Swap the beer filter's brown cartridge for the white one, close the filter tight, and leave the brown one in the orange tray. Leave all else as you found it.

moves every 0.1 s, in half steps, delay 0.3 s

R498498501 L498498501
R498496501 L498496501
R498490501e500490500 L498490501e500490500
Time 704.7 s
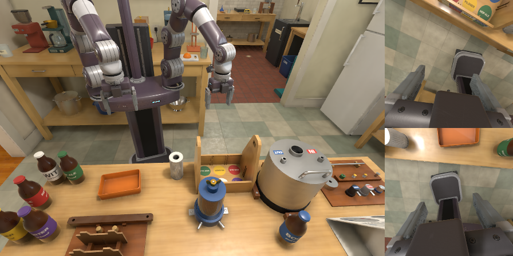C540 R433608402500600500405500468094e396518449 L534615423500600499405500468094e495523469

R498480501e500480500 L498480501e500480500
R498472501e500472500 L498470501e500472500
R498464504e500466500 L498462501e500466500
R498456504e498460501 L498456501e498460501
R498450501e497458502 L498450504e498458504
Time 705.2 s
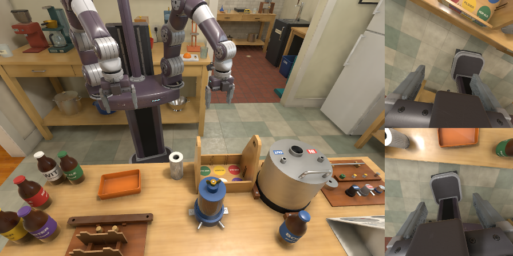C540 R433605402500600500405500468094e396516449 L534612423500600499405500468094e495520469

R498450501e498456501 L498450504e498456504
R498456501e500456500 L498454501e500456500
R498456501e500456500 L500454500e500456500
R498456501e500456500 L498456501e500456500
R498456501e500458500 L498456501e500456500
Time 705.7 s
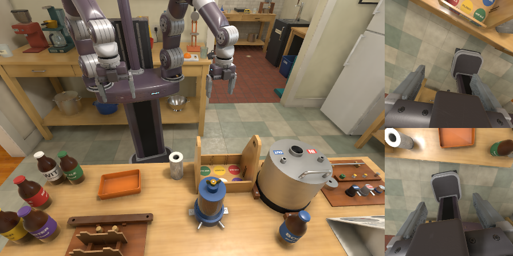C540 R433592402500600500405500468094e396505449 L534600423500600499405500468094e494510470

R498456501e500458500 L498456501e500458500
R498456501e500456500 L498456501e500458500
R498456501e500456500 L498456501e500456500
R498456501e500456500 L498454501e500456500
R498456501e500456500 L498454501e500456500
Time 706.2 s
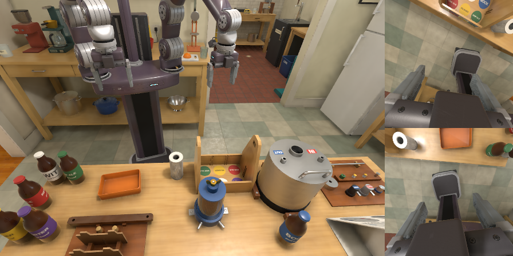C540 R433580402500600500405500468094e396493449 L534588423500600499405500468094e494497469

R497456502e500456500 L498456501e500456500
R498456501e500456500 L497456502e500456500
R498452501e500454500 L498452501e498454501
R499454503e500456500 L498454501e500456500
R498458501e500460500 L498458501e500458500
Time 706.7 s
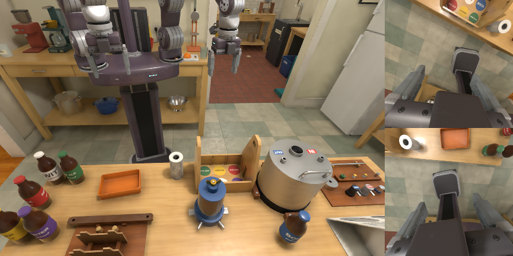C540 R433568402500600500405500468094e396480449 L534576423500600499405500468094e495485469

R498458501e500460500 L498458501e500460500
R498458501e500458500 L497456502e500458500
R497458502e500460500 L497458502e500458500
R497456502e498458501 L498456501e500458500
R498458501e500458500 L499456503e500458500
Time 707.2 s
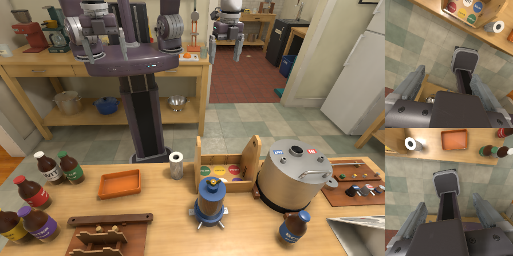C540 R433556402500600500405500468094e396468449 L534563423500600499405500468094e494473469

R498462501e500462500 L499462503e502460499
R499470503e502464499 L498470501e502464496
R499478503e503472498 L497478502e502472496
R498488501e502484499 L497488502e502484499
L498494501
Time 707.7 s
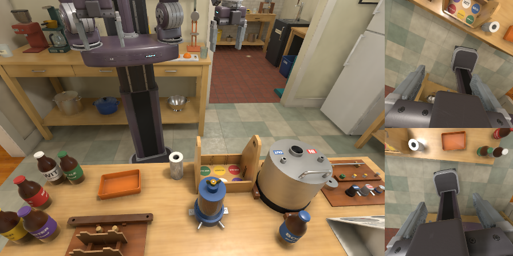C540 R433546402500600500405500468094e396457449 L535553423500600499405500468094e495462469

hold
hold
hold
B501502499
B504508497
B508517493
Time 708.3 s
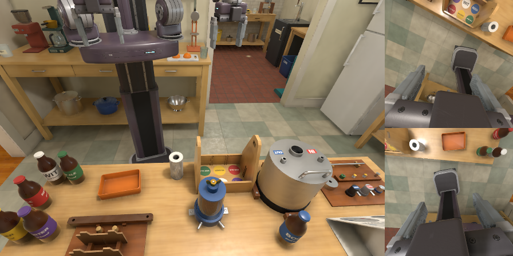C540 R433543402500600500405500468094e396453449 L534551423500600499405500468094e495458469

R506498501 B512525489
B516533486
B520541484
B523547481
B526551479
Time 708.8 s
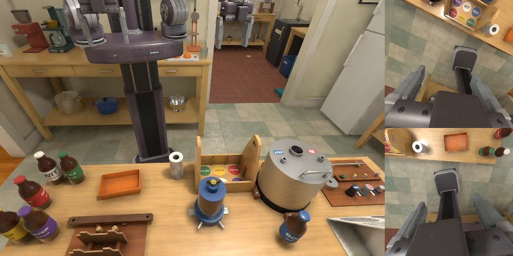C540 R439543401500600500404500470094e403453448 L541550420501600499404500471094e502458467

B528555477
B529558476
B530560475
B530560475
B529559476
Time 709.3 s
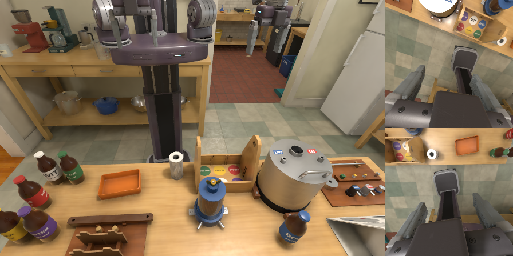C540 R464543395500600500402500478094e429453446 L567550405500600499402500479094e529458456

B528556477
B527553478
B524548480
B521542483
B517536485
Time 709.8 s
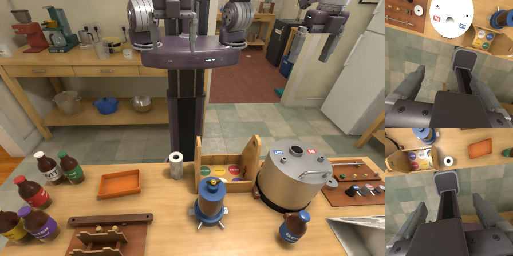C540 R492543386500600500401500487094e461453440 L595551387500600499401500488094e562458441

B513528488
B510520492
B506511496
hold
hold
